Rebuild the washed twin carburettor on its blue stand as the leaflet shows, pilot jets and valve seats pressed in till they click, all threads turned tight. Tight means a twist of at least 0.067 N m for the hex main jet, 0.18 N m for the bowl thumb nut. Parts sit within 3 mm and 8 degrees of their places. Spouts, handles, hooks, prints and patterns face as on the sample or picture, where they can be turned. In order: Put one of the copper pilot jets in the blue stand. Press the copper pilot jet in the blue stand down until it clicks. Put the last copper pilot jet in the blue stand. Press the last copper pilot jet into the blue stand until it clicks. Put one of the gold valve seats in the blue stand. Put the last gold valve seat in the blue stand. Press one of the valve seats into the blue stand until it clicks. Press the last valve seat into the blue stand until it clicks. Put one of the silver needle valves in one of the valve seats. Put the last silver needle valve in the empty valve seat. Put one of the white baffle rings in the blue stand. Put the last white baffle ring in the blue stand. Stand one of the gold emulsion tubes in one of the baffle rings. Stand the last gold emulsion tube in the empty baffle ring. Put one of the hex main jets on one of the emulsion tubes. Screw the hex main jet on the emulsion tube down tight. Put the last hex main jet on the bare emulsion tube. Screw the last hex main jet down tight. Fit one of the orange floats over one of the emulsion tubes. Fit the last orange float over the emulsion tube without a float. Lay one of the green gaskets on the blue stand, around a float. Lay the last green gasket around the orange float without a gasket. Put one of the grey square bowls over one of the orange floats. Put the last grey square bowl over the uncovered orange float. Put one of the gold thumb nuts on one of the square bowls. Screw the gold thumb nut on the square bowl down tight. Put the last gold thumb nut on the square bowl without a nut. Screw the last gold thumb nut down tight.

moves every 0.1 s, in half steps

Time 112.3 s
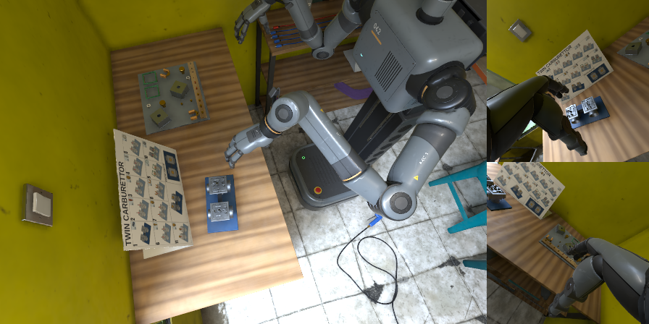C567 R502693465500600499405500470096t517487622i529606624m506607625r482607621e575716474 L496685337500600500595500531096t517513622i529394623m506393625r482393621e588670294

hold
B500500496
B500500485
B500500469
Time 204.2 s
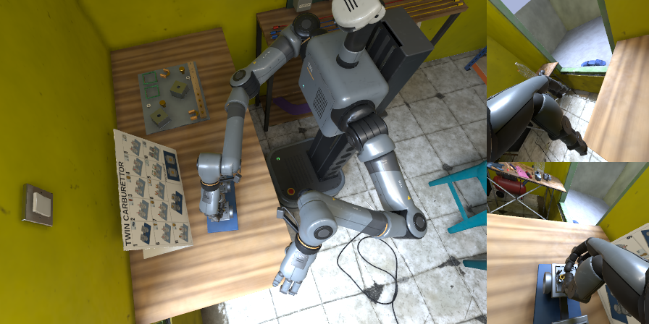C567 R474738302523597503464511407000t517537608i524552609m506544571r487541563e493699411 L523706255500600500537500593096t517513622i529394623m506393625r482393621e612703285

R500510500
R501506501
R501504501
hold
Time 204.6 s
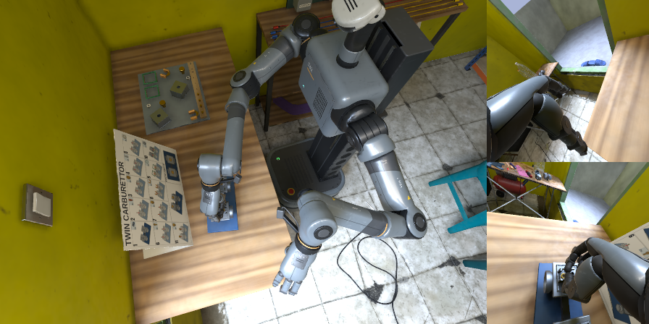C567 R474740302523597503464511407000t517537608i524552609m506544571r487541563e493699411 L523706255500600500537500593096t517513622i529394623m506393625r482393621e612703285

hold
hold
hold
R500500500
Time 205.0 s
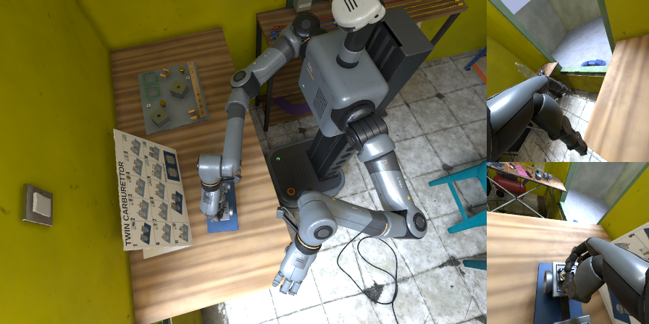C567 R474740302523597503464511407000t517537608i524552609m506544571r487541563e493699411 L523706255500600500537500593096t517513622i529394623m506393625r482393621e612703285

hold
hold
Ri500499500
Rt500501500
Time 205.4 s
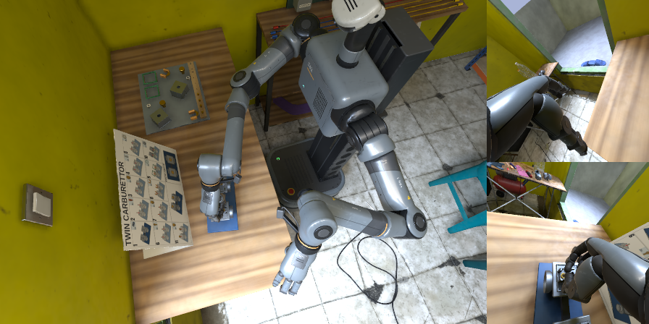C567 R474740302523597503464511407000t517537608i524552609m506544571r487541563e493699411 L523706255500600500537500593096t517513622i529394623m506393625r482393621e612703285

Rt500499500i500501500
Rt500498500i500502500
Rt500497500i500503500
Rt500496500i500503500
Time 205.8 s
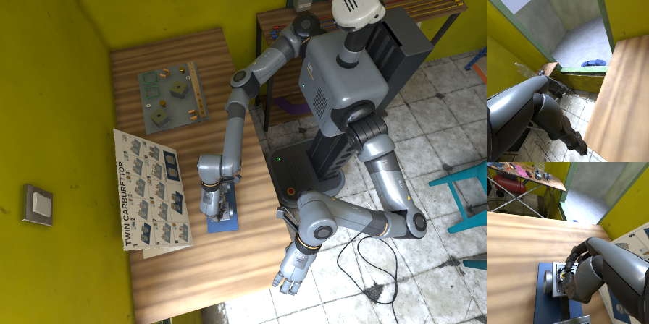C567 R474740302523597503464511407000t517536607i525554609m506544571r487541563e493699411 L523706255500600500537500593096t517513622i529394623m506393625r482393621e612703285

Rt500493501i500507500m500500501r500500501
Rt501493501m500500502r500500502
Rt501493501m500500503
Rr500500502
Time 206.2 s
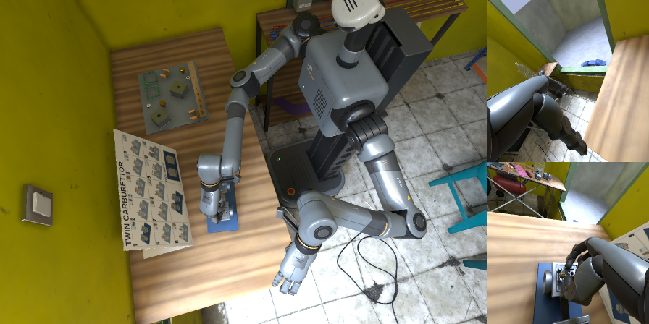C567 R473740302523597503464511407004t517531607i525560609m506544573r487541565e493699411 L523706255500600500537500593096t517513622i529394623m506393625r482393621e612703285

hold
hold
R501496501
R500482503t502499501
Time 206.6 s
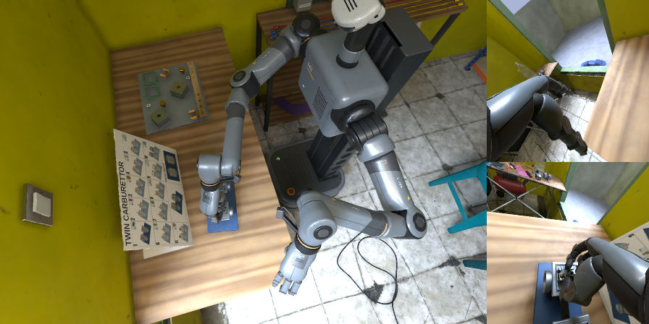C567 R473740302523597503464511407008t517528608i525561609m506544574r487541566e493699411 L523706255500600500538500593096t517513622i529394623m506393625r482393621e612703285

R498470513t502500500
R492474544t501502500
R481486576501500501500t499504500
R473496597500500503500t499504500e458526592
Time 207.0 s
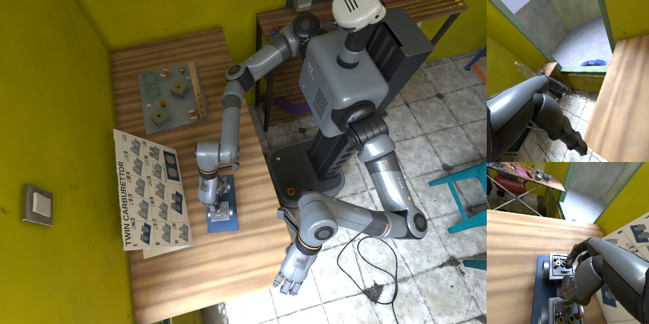C567 R472735310522598503464511407006t518529608i525561609m506544574r487541566e488701420 L524707255500600501537500593096t517513622i529394623m506393625r482393621e612703285

R470504608500500503500
R470510617500500503500
R468512624500500503500
R468514626503500503500
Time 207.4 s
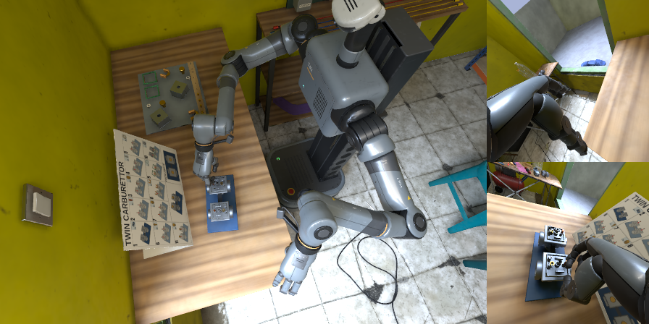C567 R464736339518598501463508408004t517532608i525561609m506544574r487541566e482708444 L523706255500600501538500593096t517513622i529394623m506393625r482393621e612703285

R466512628503500503500
R468512626500500503500
R466514628500500503500
R466514625501500504500e524498607
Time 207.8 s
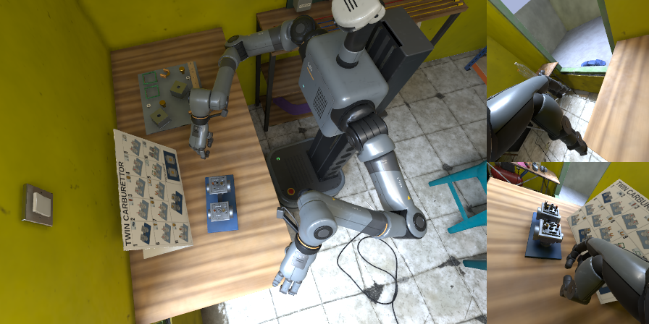C567 R457739363516599501462507408004t517532608i525561609m506544574r487541566e485712469 L523706255500600501538500593096t517513622i529394623m506393625r482393621e612703285

R466512625e529490604
R468512626500500503500
R468512626500500503500
R466512625501502504500
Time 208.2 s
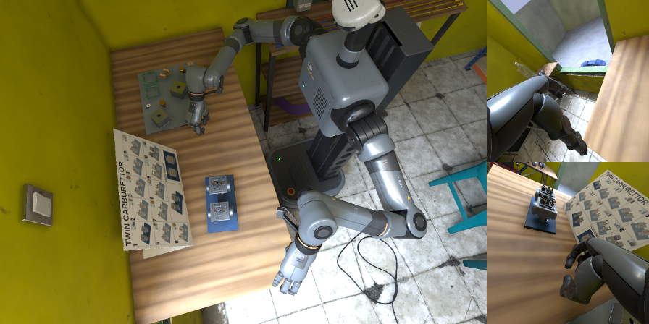C567 R449742393512599500462505408004t517532608i525561609m506544574r487541566e493710491 L523706255500600500538500593096t517513622i529394623m506393625r482393621e612703285

R466512625
R468512624500500503500
R466512625501500504500
R466512625501500504500
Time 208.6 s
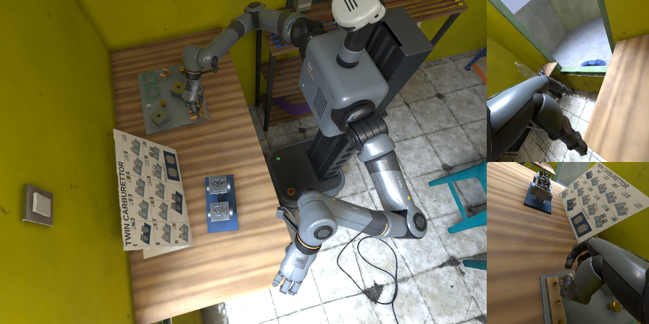C567 R442745417509600500461504408004t517532608i525561609m506544574r487541566e504705507 L523706255500600500538500593096t517513622i529394623m506393625r482393621e612703285

R468510624500500503500
R468510624500500503500
R465512623501500504500
R466512625501500504500
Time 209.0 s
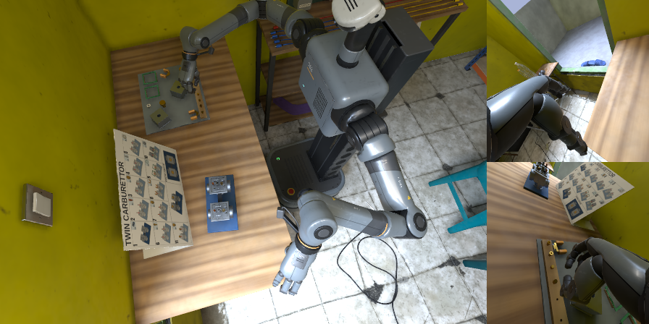C567 R434748448506600499461502408004t517532608i525561609m506544574r487541566e514699516 L524706255500600500537500593096t517513622i529394623m506393625r482393621e612703285

R468512624501502504500
R468512624501502504500
R468512621501500504500
R470512614500500503500
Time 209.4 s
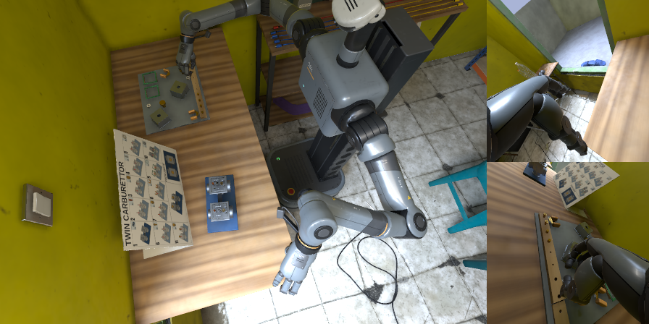C567 R427750475503600499460500408004t517532608i525561609m506544574r487541566e518698519 L524706255500600500537500593096t517513622i529394623m506393625r482393621e612703285

R471514604500500503500e493504496
R475520593501500504500e489502494
R481524573
R489530544
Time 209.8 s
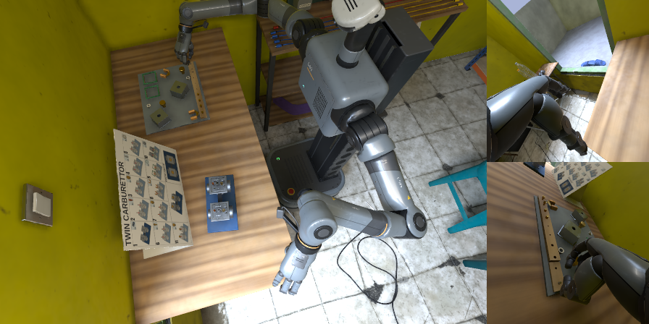C567 R422755493501600498460499408004t517532608i525561609m506544574r487541566e516699518 L523706255500600500538500593096t517513622i529394623m506393625r482393621e612703285

R495530518
hold
R500502500
hold
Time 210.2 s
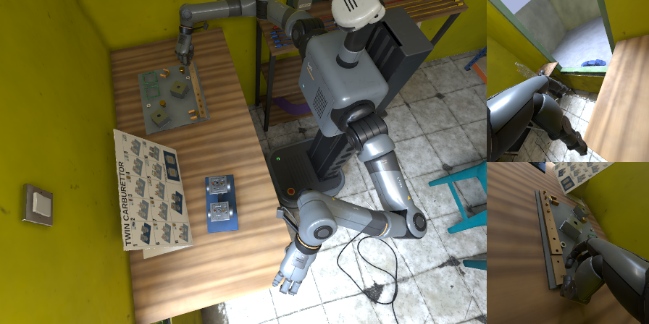C567 R421759494501600499460499408004t517532608i525561609m506544574r487541566e515701517 L523706255500600500537500593096t517513622i529394623m506393625r482393621e612703285

hold
hold
R499508499
R499516499
R499518499
